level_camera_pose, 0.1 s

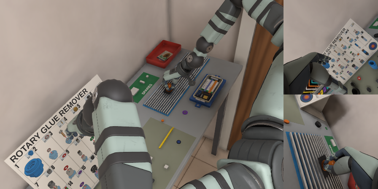R 37 841 856, -7 99 8, -98 -9 19, 0, tips 13 32 104, 20 43 106, 5 44 105, -8 36 47. L -197 548 390, 0 100 0, 84 0 -54, 81, tips 13 10 103, 18 -89 104, 3 -89 105, -11 -90 102. Base. Camera 879, -8 71 70, 99 11 0
R509710464493599508402491519000t500500500i500500500m500500500r500500500 L451637347500600500584500446081t500500500i500500500m500500500r500500500 B500500500

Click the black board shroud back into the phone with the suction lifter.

R509709464493599508402492519000t500508496i499496499m500496498 L451637348
